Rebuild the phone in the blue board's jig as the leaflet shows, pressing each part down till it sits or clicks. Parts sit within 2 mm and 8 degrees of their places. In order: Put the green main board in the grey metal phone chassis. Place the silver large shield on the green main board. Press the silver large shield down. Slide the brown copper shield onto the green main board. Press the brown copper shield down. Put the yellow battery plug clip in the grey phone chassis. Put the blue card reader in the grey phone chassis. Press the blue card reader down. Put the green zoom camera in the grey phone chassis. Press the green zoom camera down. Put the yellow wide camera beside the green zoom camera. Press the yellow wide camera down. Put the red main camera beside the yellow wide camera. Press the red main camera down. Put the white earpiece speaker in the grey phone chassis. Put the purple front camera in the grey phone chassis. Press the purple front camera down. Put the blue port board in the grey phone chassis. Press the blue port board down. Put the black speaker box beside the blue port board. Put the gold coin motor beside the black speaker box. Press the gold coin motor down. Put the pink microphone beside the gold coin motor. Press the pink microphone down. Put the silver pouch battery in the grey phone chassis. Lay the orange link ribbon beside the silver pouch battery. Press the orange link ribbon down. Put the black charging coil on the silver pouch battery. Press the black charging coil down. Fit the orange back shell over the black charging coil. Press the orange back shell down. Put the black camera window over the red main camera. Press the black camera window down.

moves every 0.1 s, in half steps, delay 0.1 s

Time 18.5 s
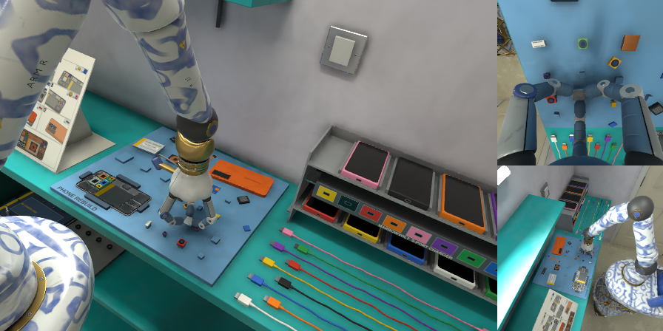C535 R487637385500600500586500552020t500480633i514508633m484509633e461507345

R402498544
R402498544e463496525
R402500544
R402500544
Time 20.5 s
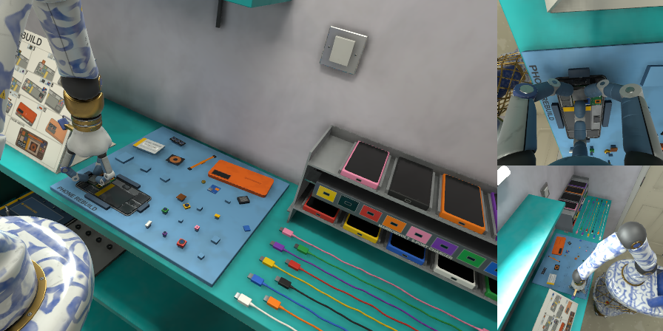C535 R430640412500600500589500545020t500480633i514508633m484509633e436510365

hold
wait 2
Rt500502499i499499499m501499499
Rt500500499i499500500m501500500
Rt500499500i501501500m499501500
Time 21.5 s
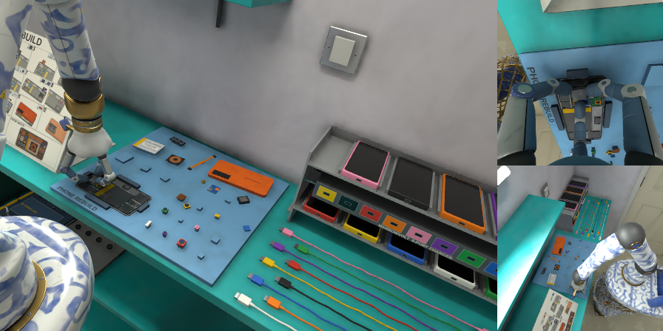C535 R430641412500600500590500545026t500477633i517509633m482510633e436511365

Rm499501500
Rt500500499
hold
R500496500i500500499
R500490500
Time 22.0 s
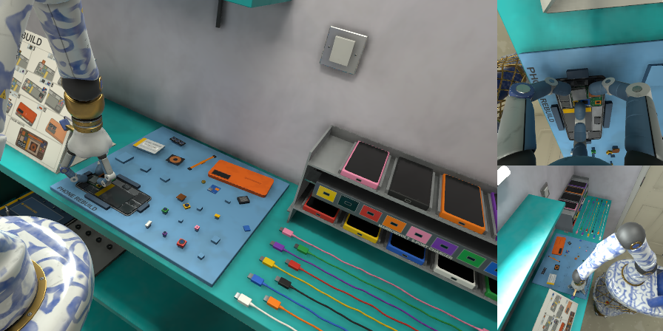C535 R430641412500600500590500545030t500477632i520511633m480511633e436510365

R500490500
hold
R500498500
hold
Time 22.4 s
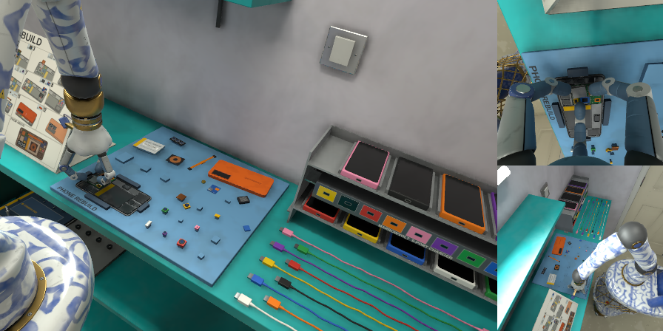C535 R430639412500600500590500545030t500477632i520511632m480511633e436510364

hold
R501500497t500505500i496498500m505497500
R502502496
Ri496498500
Rt500503500i496498500m505497499
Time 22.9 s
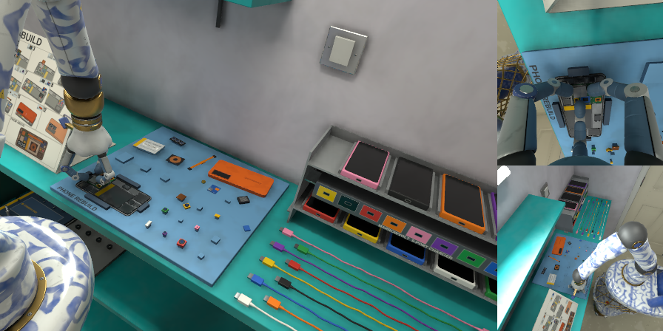C535 R431639411500600500590500545021t500481632i517509633m485509633e436510364

Rt500503501i496498500m505497500
Rt500503500i496498500
Rt500504500i496498500m504498500
R502500499t500504500i496497500m505498500
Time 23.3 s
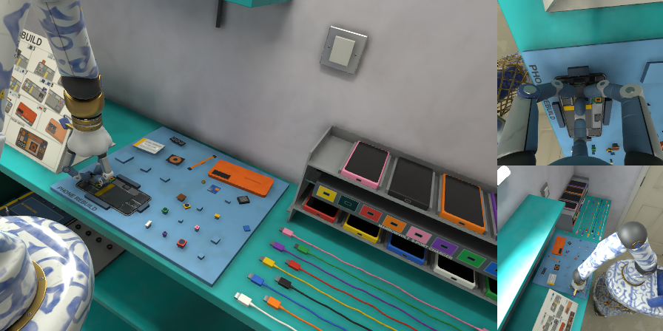C535 R431639411500600500590500545011t500485633i512507633m489506633e436510364

R502502499t500504500i496497500m505497500
R500504500t500504500i496497500m504497500
R500508500t500505500i495498500m504497500
R500512500t500505500i495498500
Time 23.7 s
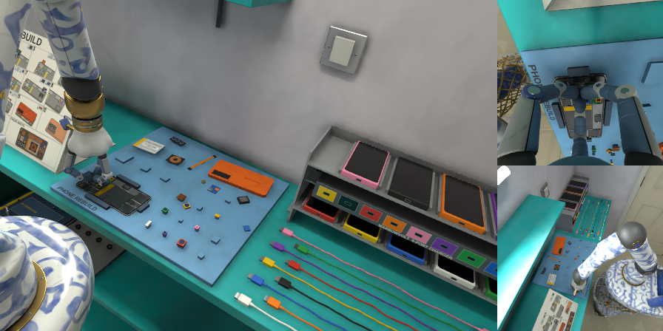C535 R431640411500600500590500545001t500490633i508504633m494503633e436510365

Rt500505500i495498500
Rt500503500i498499500m501500500
Rt500503498i496498497m504498497
Rm505497497
hold
R500498500t500498499i500500499m500500499
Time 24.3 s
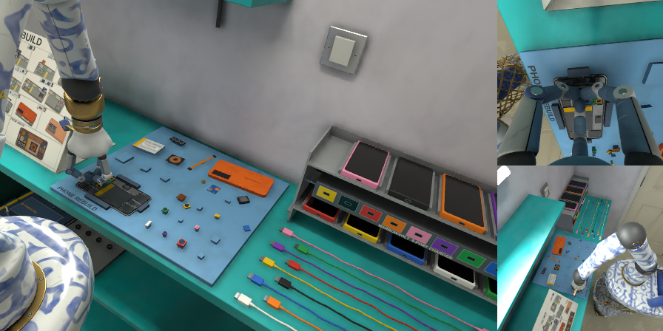C535 R431640411500600501590499544000t500491633i507504633m494503633e436510365

R502490499t500490501i508505500m491506500
R515484497500504500500t500485501i514508500m485509500
R533484495500508500500t500486501i513508500m486509500
R565488493500516500500t500492499
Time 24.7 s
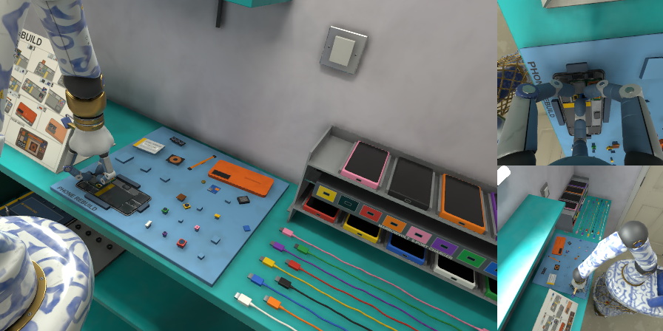C535 R434638411500600501591499542025t500478634i518510633m483510633e437509363

R591490489500522500500e544496483
R606492486500526500500m498501500
R612494487500528500500
R614496486500528500500
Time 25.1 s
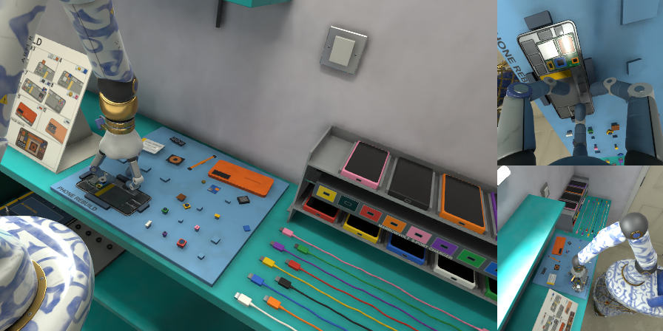C535 R455636408500600500597500525034t500475632i521512633m479513633e447508359

R614498486500528500500
R611502486499526498500
R602504487499524498500
R578506491499520498500
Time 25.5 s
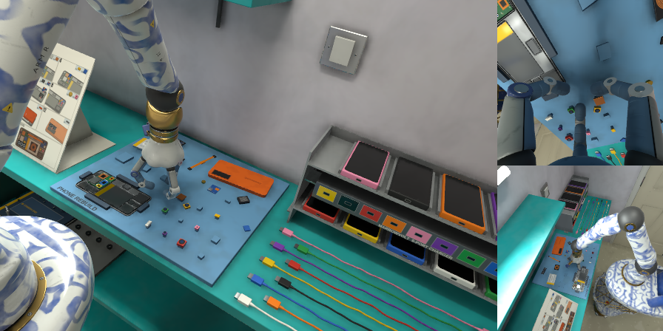C535 R478637405500600500600500506034t500475632i521513633m478513633e456511358

R549506494502512499500
R521504498502506499500
hold
hold
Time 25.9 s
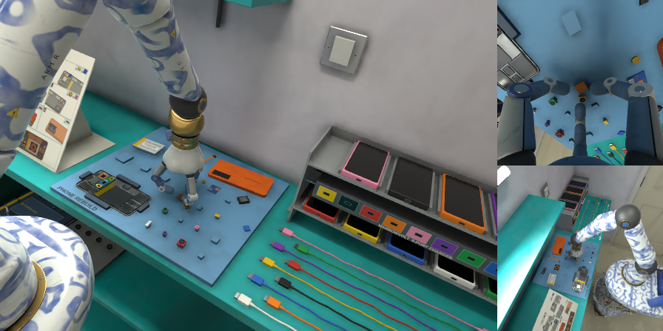C535 R484637404500600501600500500034t500475632i521513633m478513633e459512358

hold
R500508500t500504500i498499500m502498500
R501514502t500506500i496497500m504497500
R501514502
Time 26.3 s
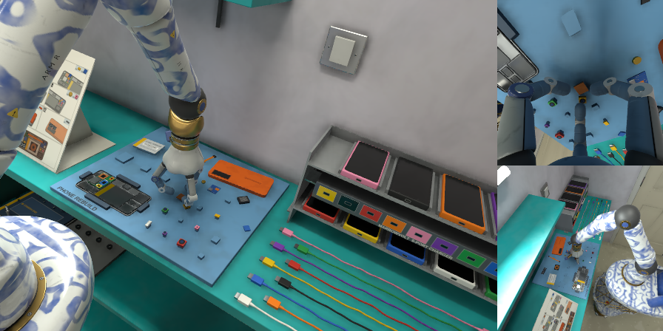C535 R484639404500600500600500500029t500478632i520512633m480511633e459513359

R500510500t500504500i496497500m504498500
R499506498t500503500i496498500m505498500
Rt500503500i496498500m505498500
Rt500503500i496498500m504497500
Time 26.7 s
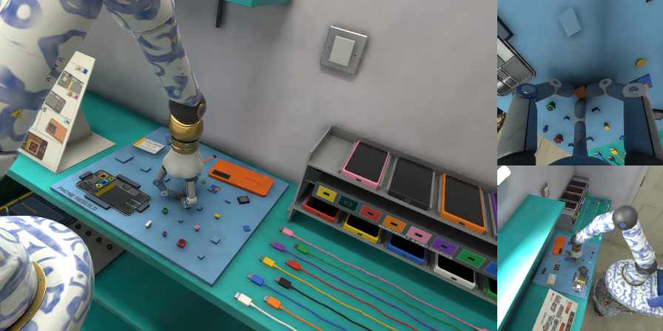C535 R484641404500600500600500500019t500483633i515509633m485509633e460514359

Rt500504500i496498500m504497500
Rt500499500i499500500m502499500
R500498500t500501499i497498498m503498498
R500494500t500501498i497498497m503498497
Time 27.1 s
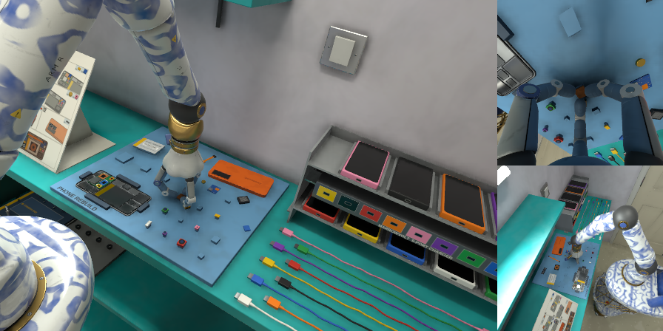C535 R484640404500600500600500500016t500483633i514508633m487508633e460514359

R498486501t500503499i496498498m504498498
R487484502
R468488507500498500500
R440492514t500503498
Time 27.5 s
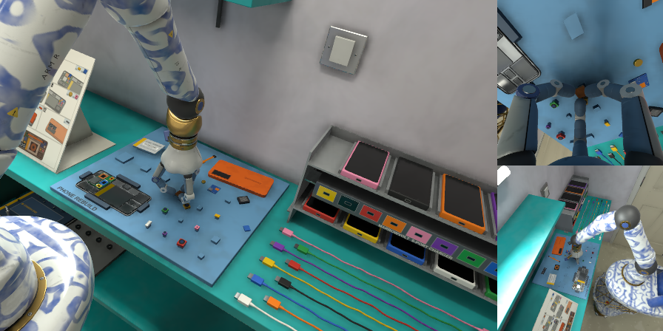C535 R481638405500600501600500501016t500483633i514508633m487508634e457512358

R412492520
R399494522
R395496523
R393500524e456496513
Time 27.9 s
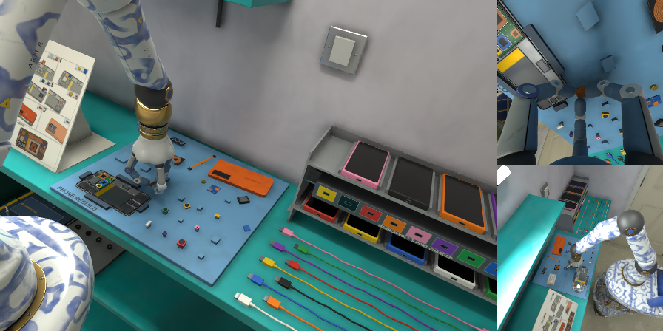C535 R461637409501600501600499501016t500483633i514508633m487508634e447510361

R393502524498498501500e458500516
R396504521e457504519
R404506521
R426508516
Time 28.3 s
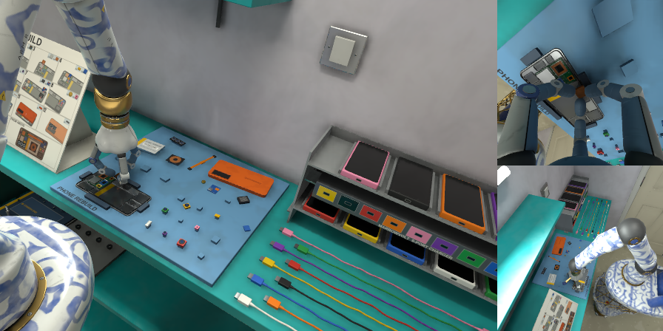C535 R440637414501600500600500502016t500483633i514508633m487508634e438510364

R453508510
R479506505
hold
hold
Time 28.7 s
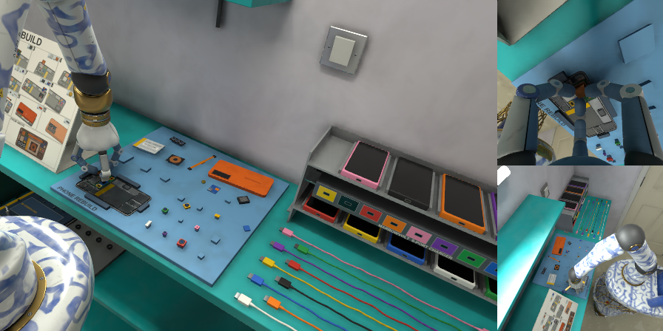C535 R433639416500600500600500502016t500483633i514508633m487508634e435511366

hold
R502504499502498499500
R502508499
R502510499500498500500
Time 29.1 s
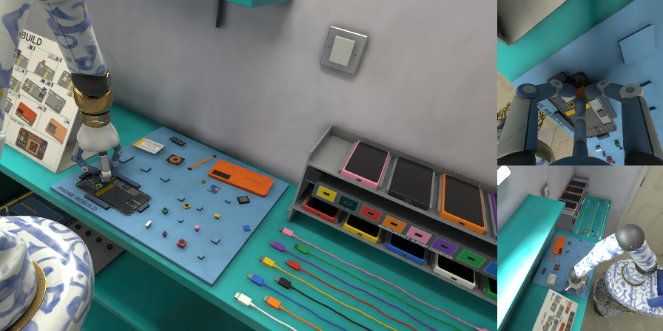C535 R433640416501600500600499503016t500483633i514508633m487508634e434511367

R503508501
hold
R500500500
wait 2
Rt500501499i498499499m502499499
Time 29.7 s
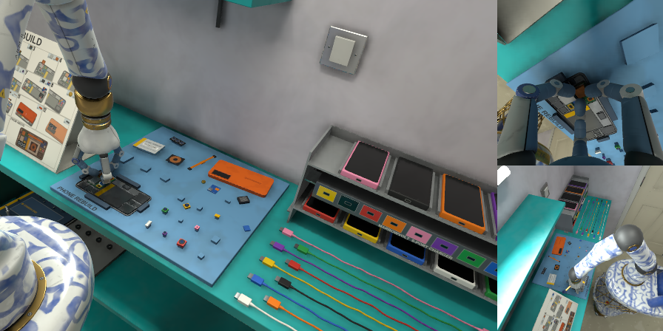C535 R434641416500600500600500503016t500483633i514508633m487508634e435512367

Rt500500501i499500500m501500500
Rt500499500i501501500m499501500
Rt500498500i502501500m498501500
Rt500497500i503502500m497502500
Rt500498500m497502500
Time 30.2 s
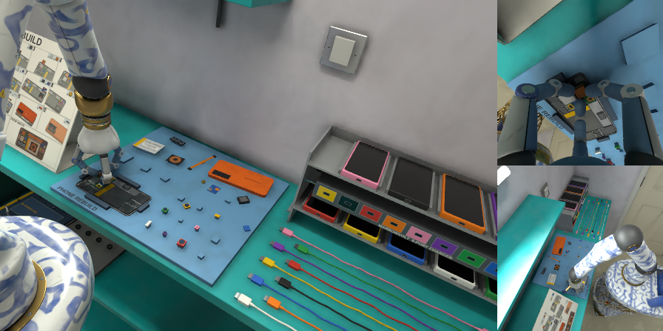C535 R434641416500600500600500503020t500481633i515509633m485509634e435512367

Rm498501499
Rt500500499
R500496500i500500499
R500490500
R500488500
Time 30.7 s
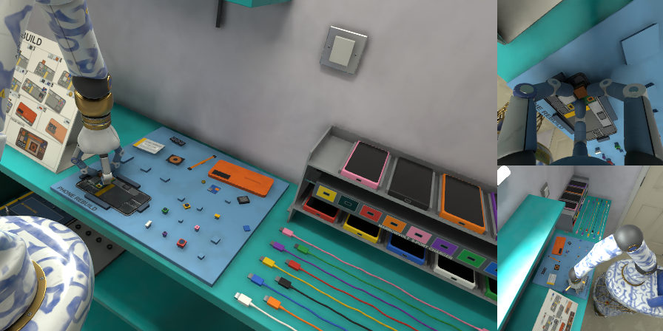C535 R434640416500600500600500503022t500481633i517510633m483510633e435511367

hold
hold
hold
R501502502t500505500i496497500m504497500
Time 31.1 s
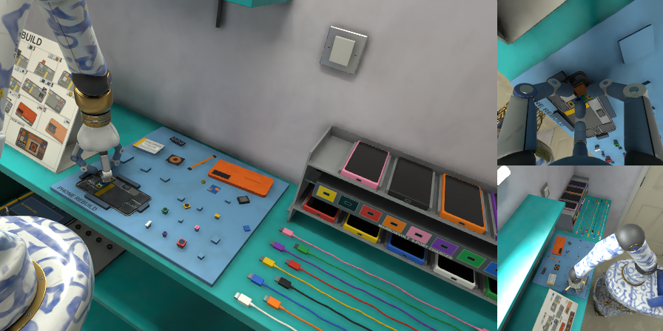C535 R434639416500600500600500503022t500481632i517510632m483510633e435511366

hold
R501502502m504497500
Rt500504500i496498500m505497500
Rt500504500i496498500m505498500
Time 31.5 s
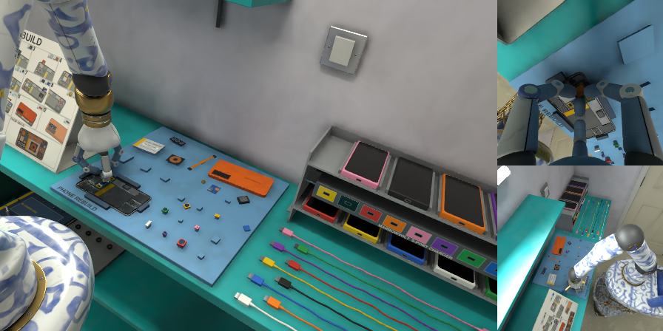C535 R434639416500600500600500503012t500486632i513507632m488507633e435511367

R499500503t500504500i496498500m505498500
R499502503t500504500i496497500m505497500
R500504500t500504500i496497500m505497500
R501508497t500504500i496497500m504497500
